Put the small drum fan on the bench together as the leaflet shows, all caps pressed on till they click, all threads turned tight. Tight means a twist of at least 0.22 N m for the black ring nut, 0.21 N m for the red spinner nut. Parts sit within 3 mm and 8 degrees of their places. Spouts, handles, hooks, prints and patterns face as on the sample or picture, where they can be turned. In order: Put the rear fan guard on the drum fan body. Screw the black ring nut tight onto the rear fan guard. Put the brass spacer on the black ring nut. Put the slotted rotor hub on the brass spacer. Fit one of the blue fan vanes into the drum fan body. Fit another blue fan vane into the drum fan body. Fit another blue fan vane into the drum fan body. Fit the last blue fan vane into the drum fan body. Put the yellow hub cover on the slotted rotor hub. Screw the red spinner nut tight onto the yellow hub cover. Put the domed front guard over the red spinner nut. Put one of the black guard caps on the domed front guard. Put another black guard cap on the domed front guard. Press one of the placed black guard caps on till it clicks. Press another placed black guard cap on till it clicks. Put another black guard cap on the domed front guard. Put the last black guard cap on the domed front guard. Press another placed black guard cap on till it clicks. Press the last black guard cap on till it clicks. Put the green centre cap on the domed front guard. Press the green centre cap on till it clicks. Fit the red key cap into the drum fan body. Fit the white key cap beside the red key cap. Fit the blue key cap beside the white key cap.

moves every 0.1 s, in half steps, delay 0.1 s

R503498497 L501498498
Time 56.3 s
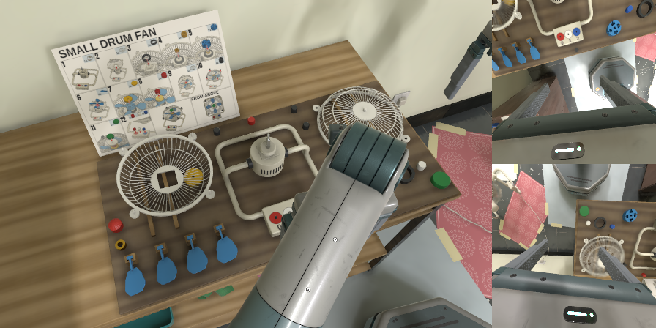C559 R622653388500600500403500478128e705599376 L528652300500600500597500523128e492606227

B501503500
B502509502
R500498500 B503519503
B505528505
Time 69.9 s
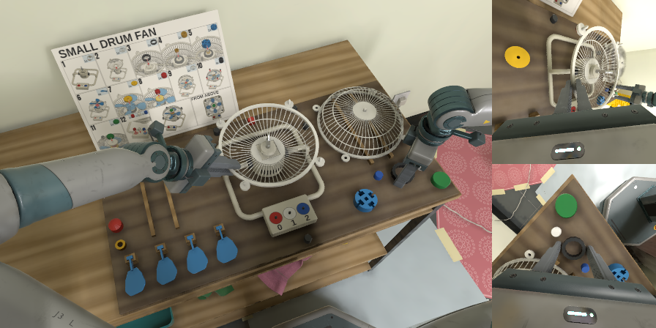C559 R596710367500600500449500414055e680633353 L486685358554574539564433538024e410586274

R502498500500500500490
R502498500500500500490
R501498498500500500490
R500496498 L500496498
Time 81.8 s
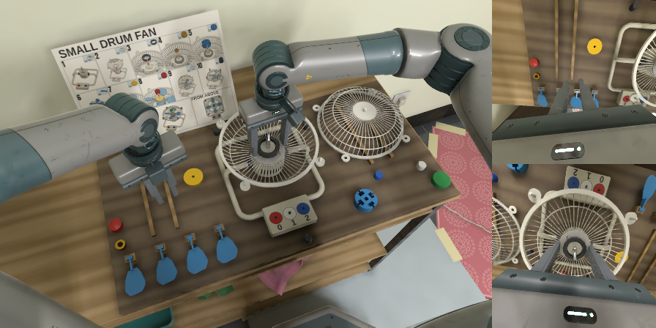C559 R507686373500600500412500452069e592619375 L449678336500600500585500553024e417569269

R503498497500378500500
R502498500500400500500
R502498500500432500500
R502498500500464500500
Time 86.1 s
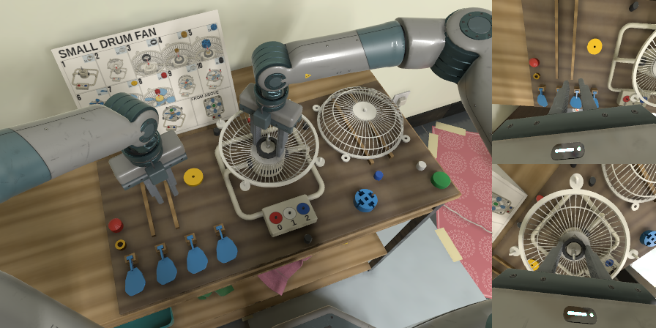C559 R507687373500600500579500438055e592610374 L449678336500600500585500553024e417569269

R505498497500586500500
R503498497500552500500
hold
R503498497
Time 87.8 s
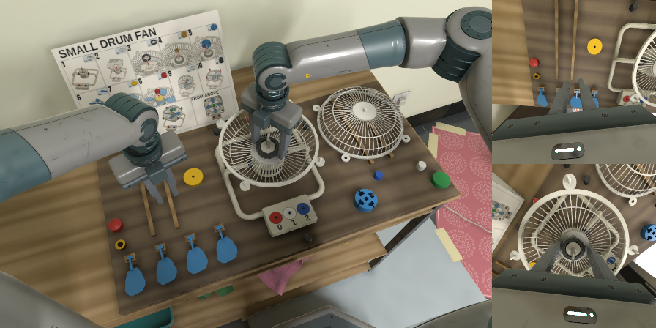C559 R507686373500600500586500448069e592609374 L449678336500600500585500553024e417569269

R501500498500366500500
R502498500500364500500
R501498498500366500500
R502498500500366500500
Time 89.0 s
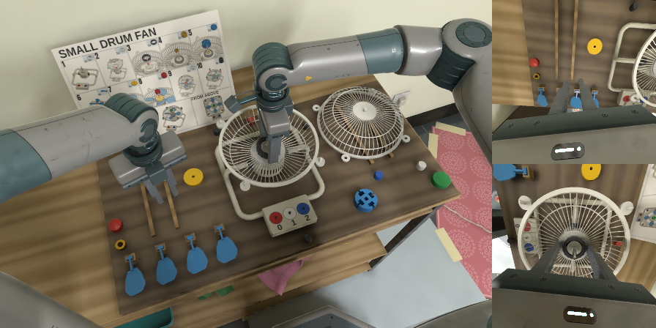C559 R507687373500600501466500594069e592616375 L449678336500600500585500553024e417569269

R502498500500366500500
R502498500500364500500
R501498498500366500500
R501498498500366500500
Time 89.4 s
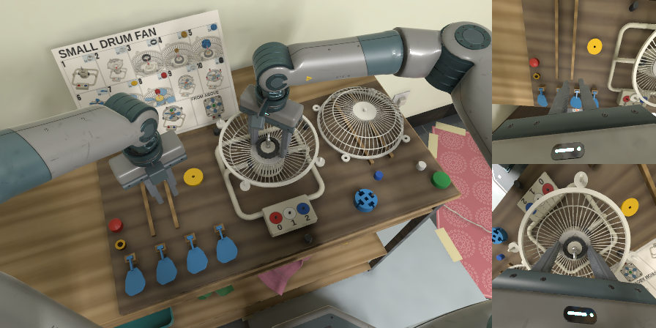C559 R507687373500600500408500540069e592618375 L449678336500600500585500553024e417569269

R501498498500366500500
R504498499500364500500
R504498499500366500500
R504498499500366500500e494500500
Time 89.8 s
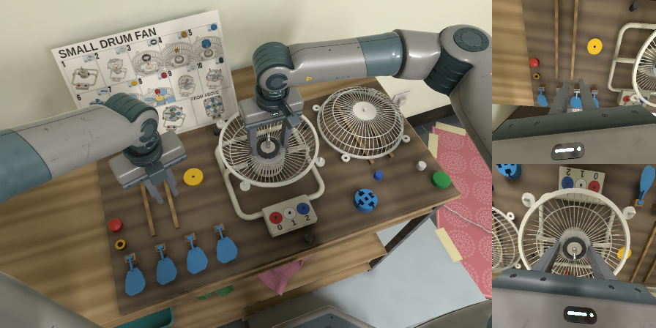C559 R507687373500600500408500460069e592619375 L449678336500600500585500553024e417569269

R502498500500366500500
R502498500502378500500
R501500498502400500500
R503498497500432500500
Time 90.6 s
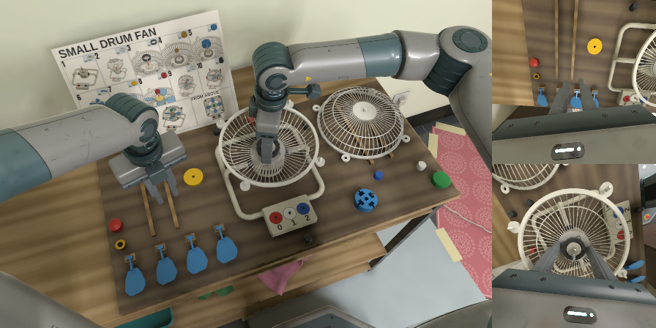C559 R507687373500600500484500401069e592620375 L449678336500600500585500553024e417569269

hold
R504498499500500500476
hold
hold
R502498500
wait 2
R502498500500512500500
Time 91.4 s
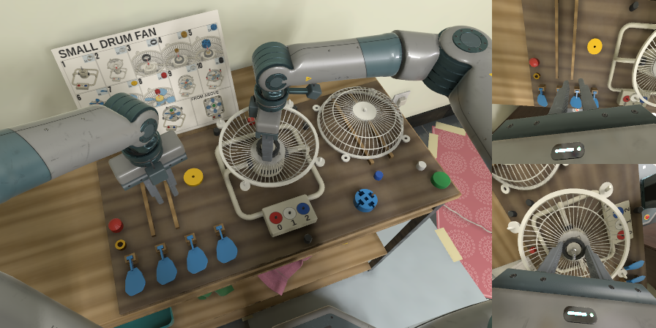C559 R507687373500600500484500401056e592620375 L449678336500600500585500553024e417569269

R502498500500534500500
R502498500500566500500
R502498500500598500500
R502498500500620500500
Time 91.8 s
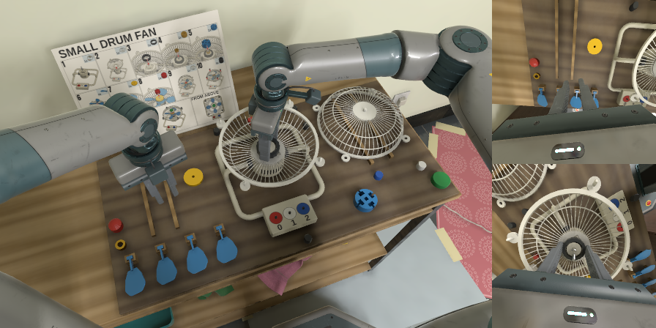C559 R507687373500600500461500408056e592620375 L449678336500600500585500553024e417569269

R502498500500632502500
R502498501500634502500
R504498501500636500500
R504498501500636500500
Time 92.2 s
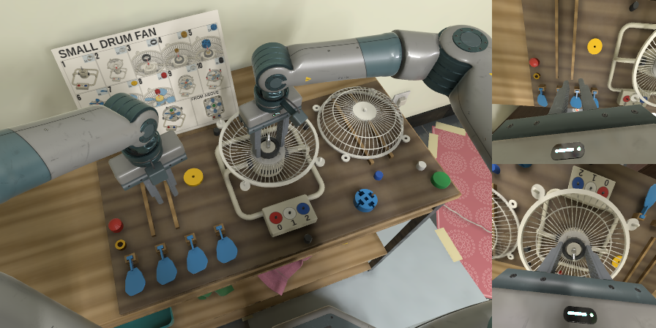C559 R507687372500600500408500462056e592619375 L449678336500600500585500553024e417569269

R504498501500636500500e502492500
R505498503502636500500
R507498502502636500500
R507498502502636500500
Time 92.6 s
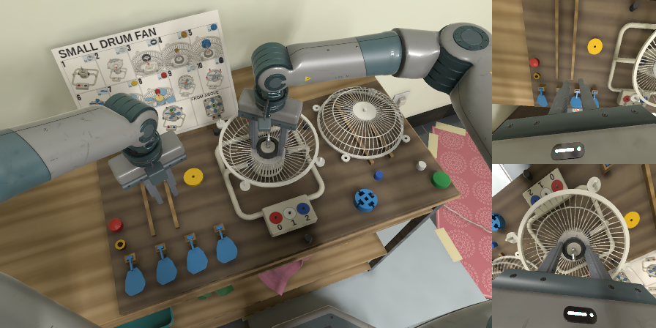C559 R506687372500600500409500541056e592618375 L449678336500600500585500553024e417569269

R507498502500636500500
R508498500500636500500
R508498500500636500500
R508498500500636498500e498490499
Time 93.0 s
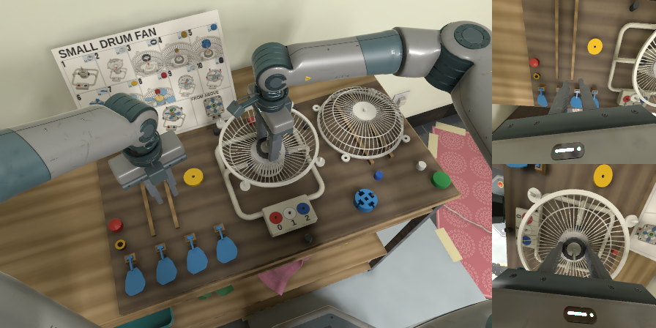C559 R506687373499600500468500595056e592617375 L449678336500600500585500553024e417569269

R508498500500636498500e493484498
R508498498500636498500
R508498498500636498500
R508498498500636498500
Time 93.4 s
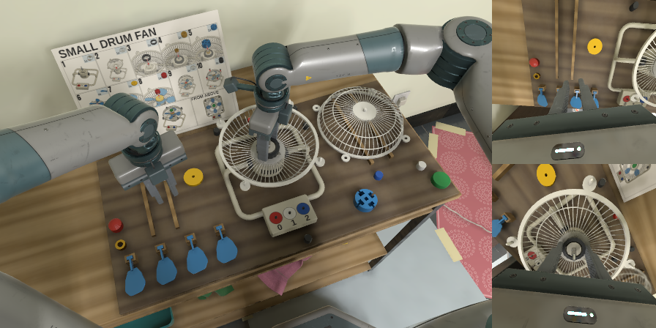C559 R506687373499600501547500588055e592615375 L449678336500600500585500553024e417569269

R508498498498636499500
R507498496498636500500
R507498496498636500500
R507498496498636500500
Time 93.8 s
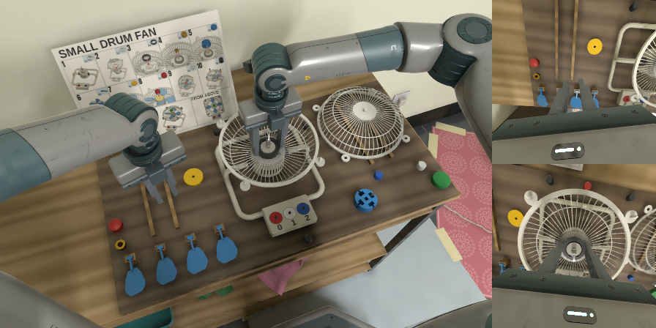C559 R506687373500600501597500525055e592613374 L449678336500600500585500553024e417569269

R507498496498636500500
R505498497498636500500
R505498497500636500500
R505498497500622500500e495484497
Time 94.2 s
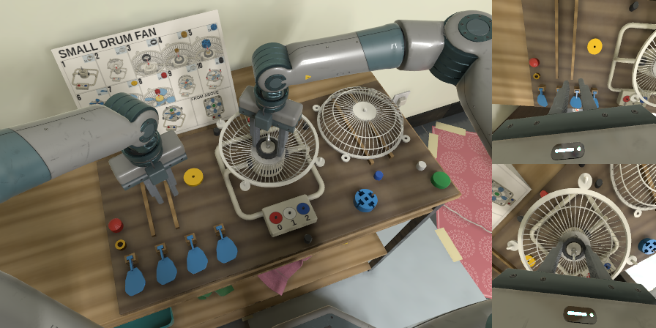C559 R507687373500600500585500447055e592612374 L449678336500600500585500553024e417569269

R505498497500600500500
R505498497500568500500
R505498497500538500500
hold
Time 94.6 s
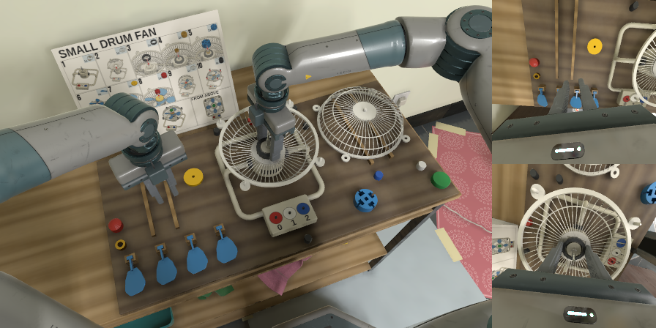C559 R507687373500600500543500410055e592609374 L449678336500600500585500553024e417569269

hold
hold
R503498497500500500514
hold
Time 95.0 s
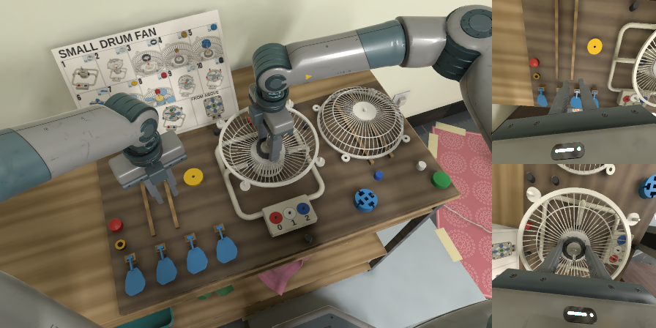C559 R507687373500600500540500408055e592609374 L449678336500600500585500553024e417569269

hold
hold
R502498500500496500500
R502498500500482500500
R504498499500460500500
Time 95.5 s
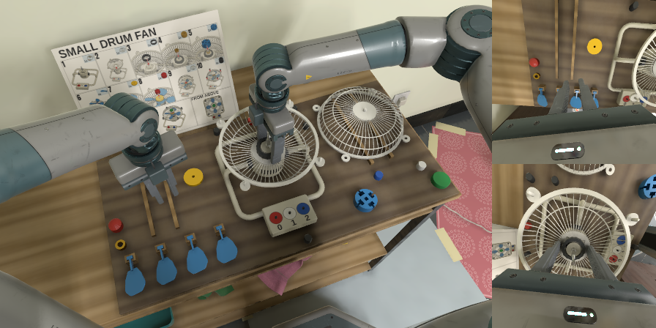C559 R507687373500600500540500408069e591609374 L449678336500600500585500553024e417569269

R503498497500428500500
R503498497500402500500
R504498499500386500500
R502498500500380500500
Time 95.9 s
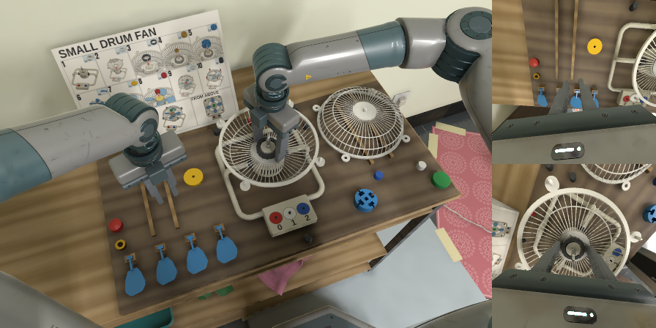C559 R507687373500600500571500429069e592610374 L449678336500600500585500553024e417569269

R502498500500376500500
R502498500500376500500
R501500498500376500500
R501498498500378502500
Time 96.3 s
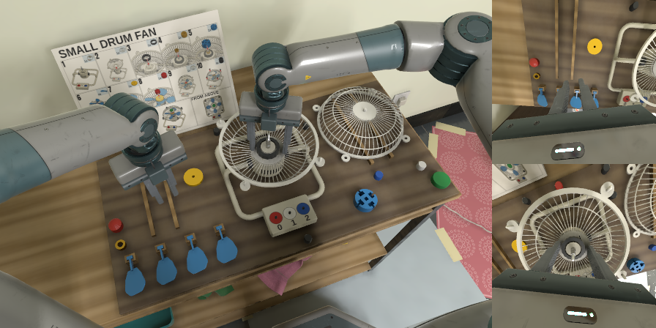C559 R507687373500600500600500495069e592612374 L449678336500600500585500553024e417569269

R501498498500376502500
R504498499500376500500
R504498499500376500500
R502498500500378500500
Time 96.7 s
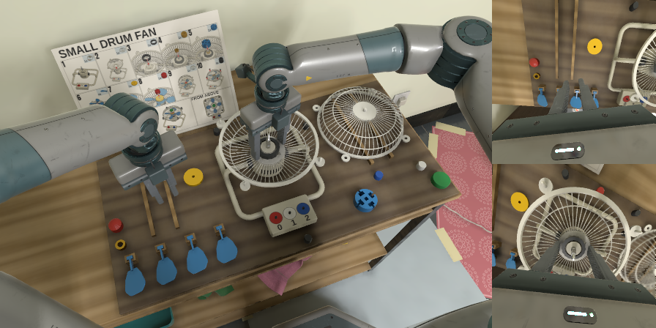C559 R507687373500600500576500565069e592615375 L449678336500600500585500553024e417569269

R502498500500378500500e500506500
R501498498500382500500
R501498498500400500500
R501498498500426500500
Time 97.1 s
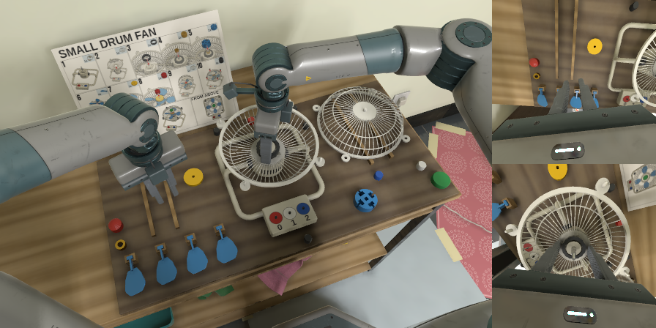C559 R507687373500600500512500599069e592616375 L449678336500600500585500553024e417569269

R504500499500458500500
R504498499500480500500
hold
hold
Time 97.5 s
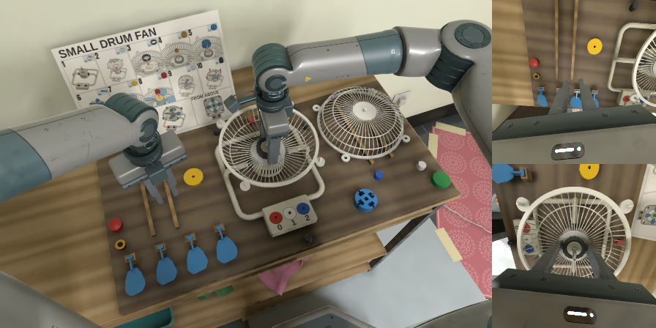C559 R507687373500600500478500598069e592617375 L449678336500600500585500553024e417569269

hold
R502498500500502502476
hold
hold
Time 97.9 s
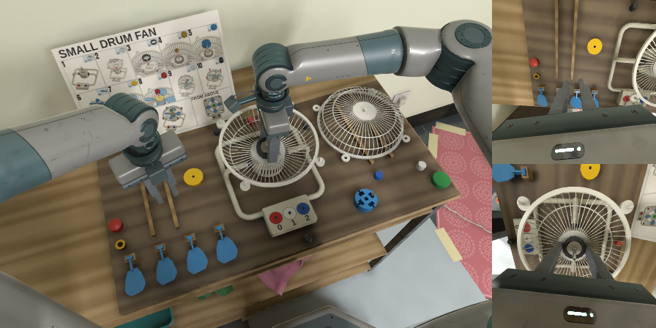C559 R507687373500600500478500598057e592616375 L449678336500600500585500553024e417569269

R503498497500500500500
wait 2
R501498498500504500500
R501498498500522500500
R501498498500546500500
R501498498500580500500
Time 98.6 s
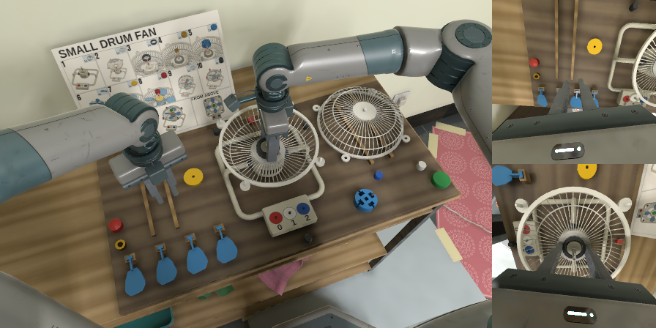C559 R507687373500600500485500599057e592616375 L449678336500600500585500553024e417569269

R501498498500606500500
R502500500500624500500
R502500500500630500500e498490499
R502500500500634500500
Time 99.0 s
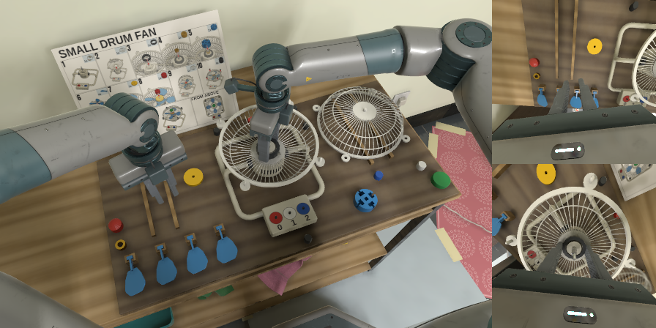C559 R507687373500600500547500588057e592616375 L449678336500600500585500553024e417569269

R504500501500634500500
R504500501500634500500
R504500501500632500500
R504498501500632500500
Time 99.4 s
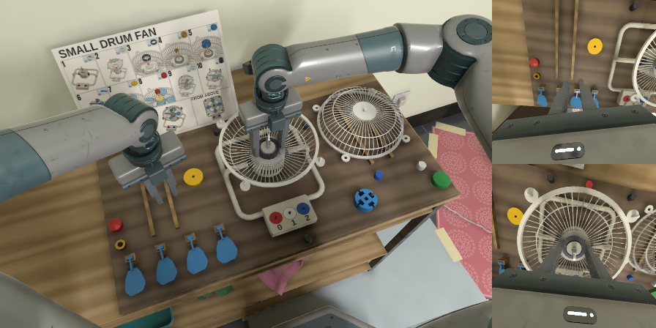C559 R507687372500600500596500527057e592614374 L449678336500600500585500553024e417569269

R504498501500628500500
R504498501500610500500
R506498500500586500500e500490498
R506498500500554500500
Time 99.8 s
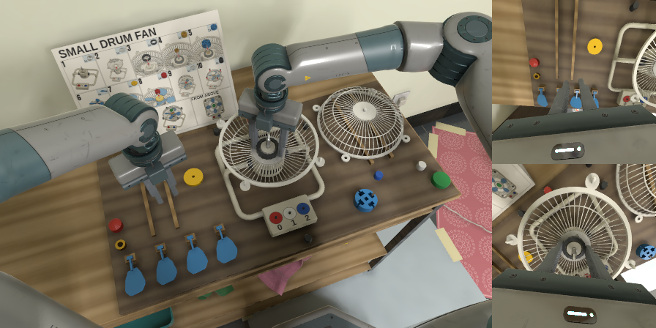C559 R506687373500600500590500457057e592612374 L449678336500600500585500553024e417569269

R506498499
hold
hold
hold
R506498499500506500514
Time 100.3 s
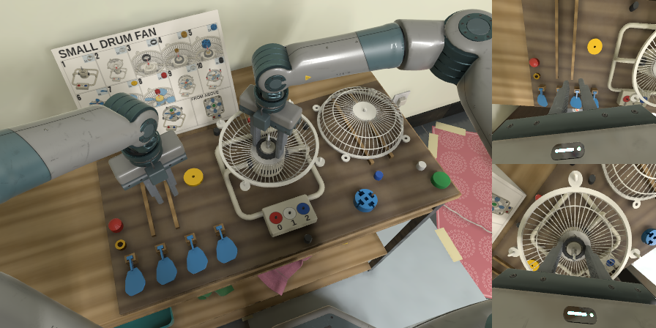C559 R506688373500600500584500445055e592611374 L449678336500600500585500553024e417569269

hold
R504498499
hold
R502490500
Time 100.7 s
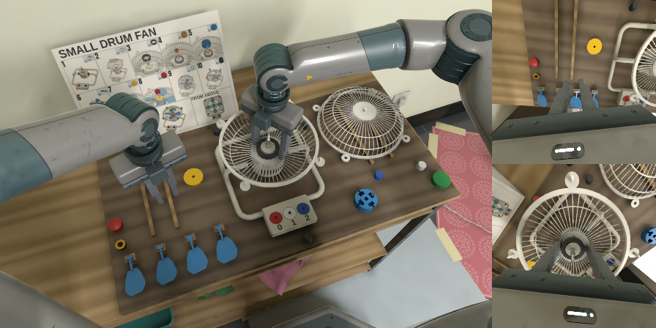C559 R507688373500600500582500443069e592611374 L450678336500600500585500553024e417569269

R502476500
R502452500
R503426497
R512404499
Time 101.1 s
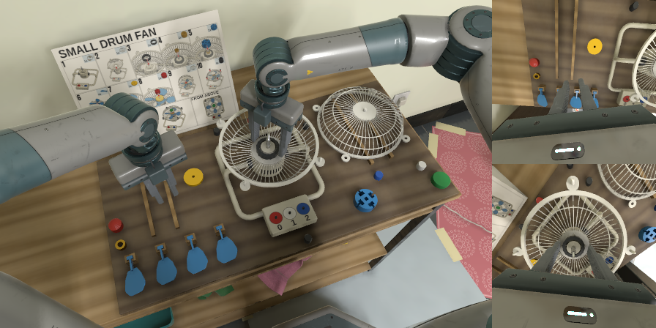C559 R507683373500600500582500443069e592609374 L449678336500600500585500553024e417569269

R528388503
R561408512
R598450521
R629496528
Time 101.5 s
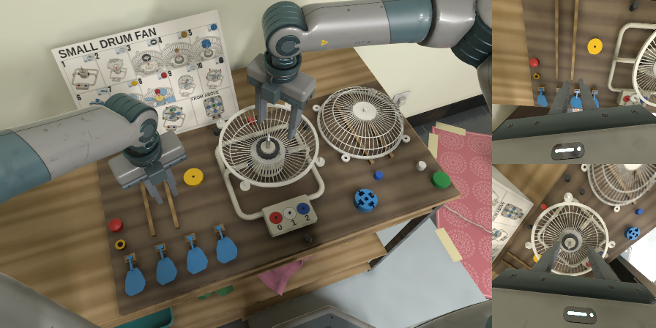C559 R513666374500600500582501443069e597600373 L449678336500600500585500553024e417569269

R642524530
R642538530
R639544529
R631544527e619530489
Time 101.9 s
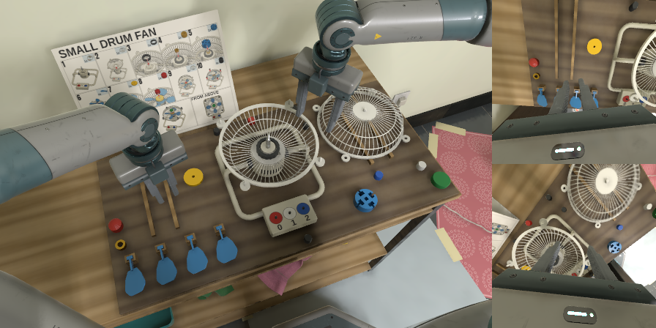C559 R537670380499600500582501443069e619602374 L450678337500600500585500553024e417569269

R620540526
R600532522
R576524516
R548514509
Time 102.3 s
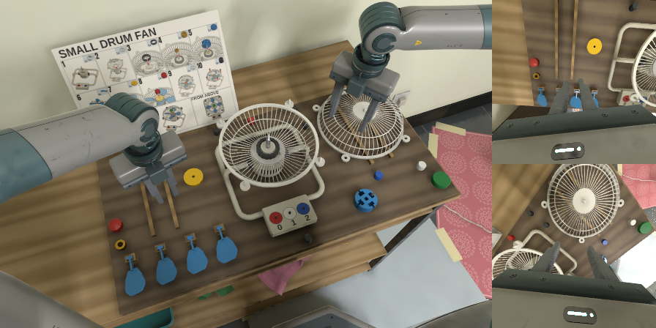C559 R557677385499600500582501443069e639607372 L450678336500600500585500553024e417569269

hold
hold
hold
hold
